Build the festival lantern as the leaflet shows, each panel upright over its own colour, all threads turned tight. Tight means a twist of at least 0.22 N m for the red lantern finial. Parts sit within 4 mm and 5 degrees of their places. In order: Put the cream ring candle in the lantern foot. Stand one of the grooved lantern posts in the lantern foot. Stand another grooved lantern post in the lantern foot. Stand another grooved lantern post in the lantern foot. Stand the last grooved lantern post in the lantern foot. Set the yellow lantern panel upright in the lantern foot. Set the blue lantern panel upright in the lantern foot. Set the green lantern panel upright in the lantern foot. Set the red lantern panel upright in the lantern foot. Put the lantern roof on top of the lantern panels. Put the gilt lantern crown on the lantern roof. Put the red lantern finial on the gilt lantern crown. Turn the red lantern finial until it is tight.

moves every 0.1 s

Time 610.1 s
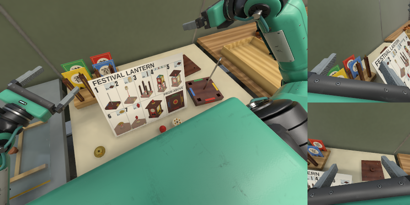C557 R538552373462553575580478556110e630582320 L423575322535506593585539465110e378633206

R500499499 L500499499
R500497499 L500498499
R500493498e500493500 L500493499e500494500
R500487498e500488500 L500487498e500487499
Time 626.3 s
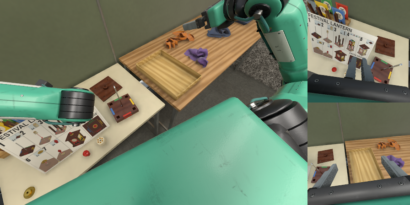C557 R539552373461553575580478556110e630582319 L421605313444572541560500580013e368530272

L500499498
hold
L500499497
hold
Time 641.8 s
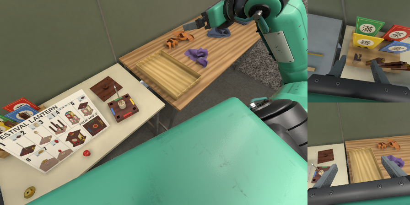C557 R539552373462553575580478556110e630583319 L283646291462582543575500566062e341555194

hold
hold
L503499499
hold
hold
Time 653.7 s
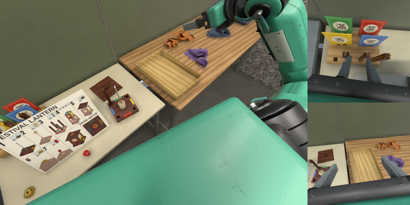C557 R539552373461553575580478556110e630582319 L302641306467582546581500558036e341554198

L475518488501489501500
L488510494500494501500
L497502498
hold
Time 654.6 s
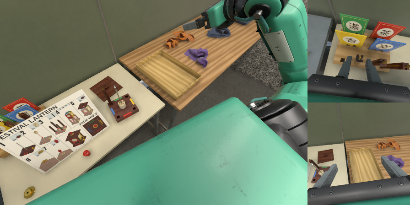C557 R539552373462553575580478556110e630583319 L295646302462582543575500566036e341556200

hold
hold
hold
L498508502500500500510e499500511
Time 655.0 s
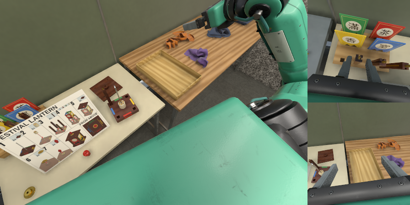C557 R539552373462553575580478556110e630582319 L295646303462582543575500566036e341556200

L495518506
L494521510500501500500
L493521509
L493519508
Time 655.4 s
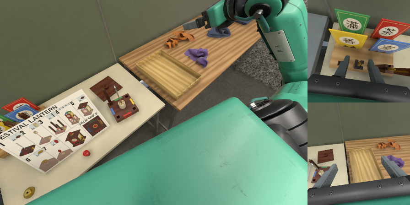C557 R539552373462553575580478556110e631582319 L292656306462582543575500566046e341559208

L495516506
L498508503
L500501500
hold
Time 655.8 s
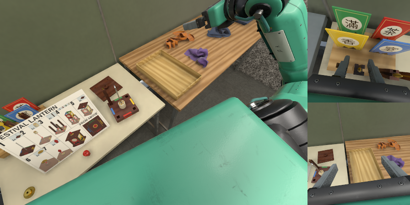C557 R539552373462553575580478556110e631582319 L290659308462582543575500566046e341561212

L501499499
L501499499500500500460
L501499499500500500460
L501499499500500500460
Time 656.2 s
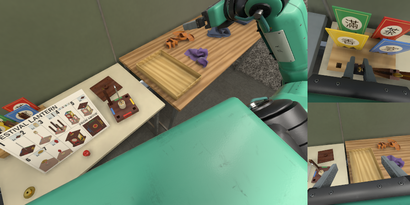C557 R539552373462553575580478556110e631582319 L291660308462582543575500566020e341561212

hold
L501497499
L501485499
L501471499e499487492
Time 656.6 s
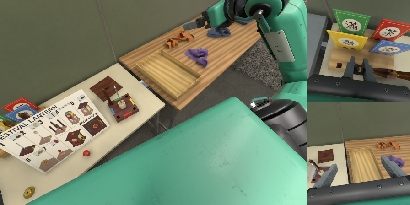C557 R539552373462553575580478556110e631582319 L291656308462582543575500566020e341560211

L505461499499500499500e499483489
L511456498e499483485
L519454498498500498500e501483483
L525453499497500497500
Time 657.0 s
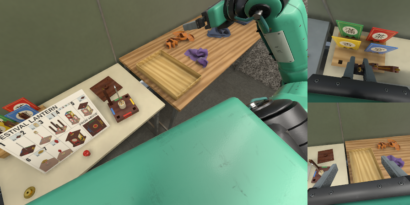C557 R539552373462553575580478556110e630583319 L296637308464584541575500566020e340553204

L529454502496501497500
L530454505497502498500
L531455508498502498500
L532457511499502499500e501486501
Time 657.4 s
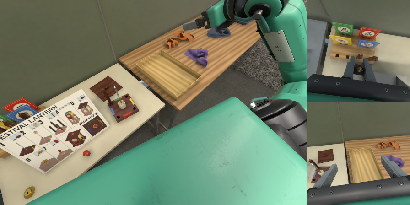C557 R539552373462553575580478556110e630582319 L309617310467586539577500564020e341547199

L533458514500502500500e501484505
L535459516501502500500
L536462517501502501500
L537465518501502501500
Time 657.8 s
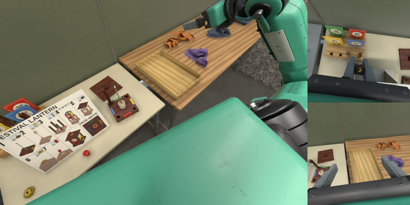C557 R539552373462553575580478556110e630582319 L324600318468586541579500562020e341541201

L540468519501502501500
L543472518502502501500
L546477517502502501500e502486521
L548483515501501501500e503484524
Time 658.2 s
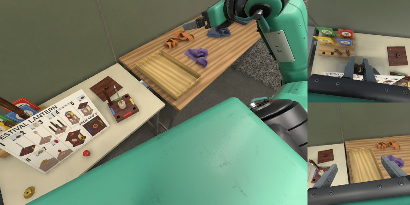C557 R539552373462553575580478556110e630582319 L343589326468584544580500560020e342536209

L550490513501501501500e504486527
L552497511e504489528
L552503509e505492531
L551510507e505495531
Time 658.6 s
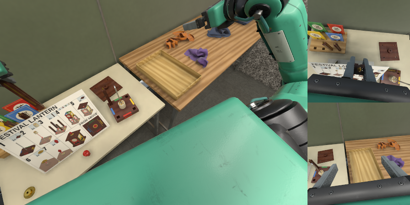C557 R539552373462553575580478556110e630582319 L366589330467584544581500559020e344531220

L549516506500501500500e506497533
L548521506e507501536
L546525506501501500500e509503538
L544528506e510507539
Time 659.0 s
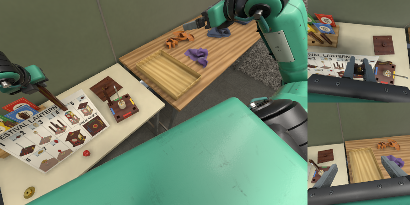C557 R539552373462553575580478556110e630582319 L385598333468583545581500558020e347531235

L542530507501502500500e512510540
L540533508e514512541
L538535508500502500500
L537536509501502500500
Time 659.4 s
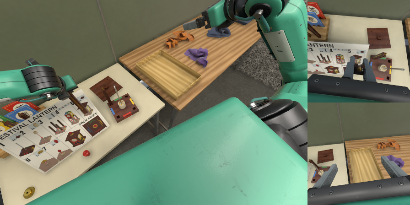C557 R539552373462553575580478556110e630582319 L405615337469583546583500556020e353536253

L535537510
L534537510501501500500e521524538
L534537511e525523538
L534538511501502501500
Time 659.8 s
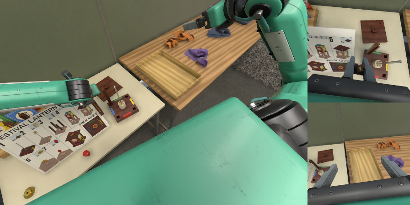C557 R539552373462553575580478556110e630582319 L421632342469582547584500555020e363546270

L534538511
L532537512
L528532510501500500500e526526524
L521524507e522519518
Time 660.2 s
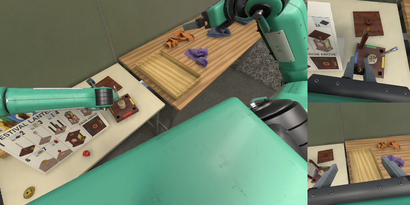C557 R539552373462553575580478556110e630582319 L434647347469582548584500554020e374559282

L511512503
L503503500
hold
hold
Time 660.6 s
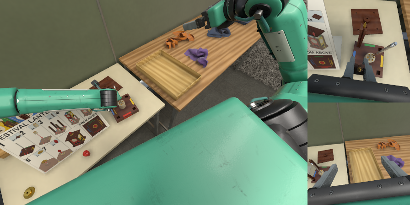C557 R539552373462553575580478556110e630582319 L436650348469582549584500554020e377562285

hold
hold
hold
L498499498
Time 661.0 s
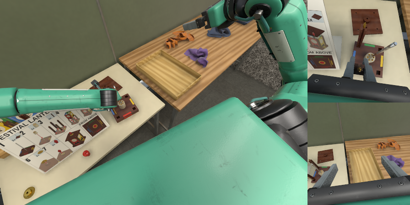C557 R539552373461553575580478556110e630582319 L436650348469582549584500554020e377562285

hold
hold
hold
hold
L501503498500501500500
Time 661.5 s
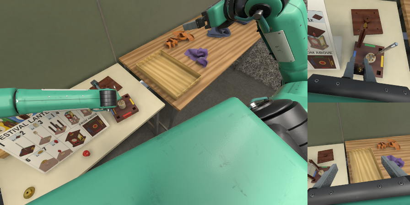C557 R539552373461553575580478556110e630582319 L436650348469582549584500554020e377562284

L502507497499502499500
L502509497
L500508498
L500506498
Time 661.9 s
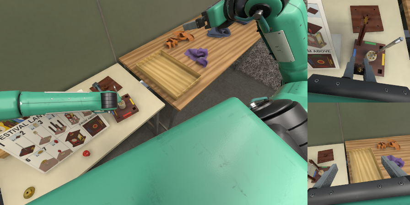C557 R539552373461553575580478556110e630582319 L436654347471582548585500552020e377564284

L500505499
L500508499
L500512498
L499513498
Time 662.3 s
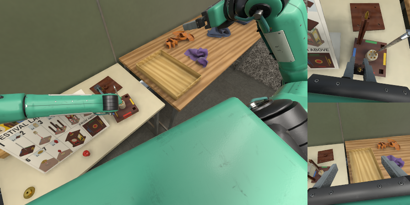C557 R539552373461553575580478556110e630582319 L436658347471582548585500552020e378567284

L499512499e505505503
Le503502502
L500503498
hold
hold
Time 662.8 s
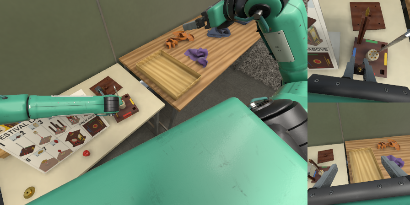C557 R538552373461553575580478556110e630582319 L436660348470582549585500552020e379569285

L499503498499500500516
hold
hold
hold
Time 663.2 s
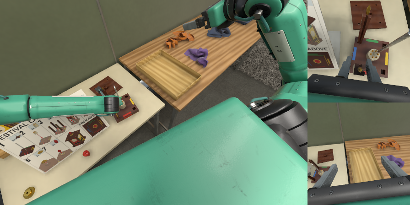C557 R539552373462553575580478556110e630582319 L436661347470583548585501552036e379569285

L501491497
L503477494
L504465491e495480499
L503457489e492473497
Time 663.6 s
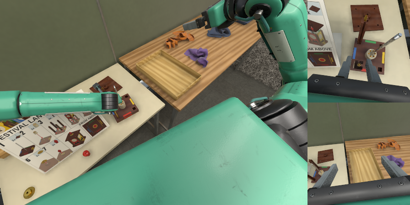C557 R539552373461553575580478556110e630582319 L438650345470583548585500552036e377564285

L493455488501498500500e488472492
L475459488501497501500e478472483
L460467488501496501500e473475474
L452476488501496500500e468480466
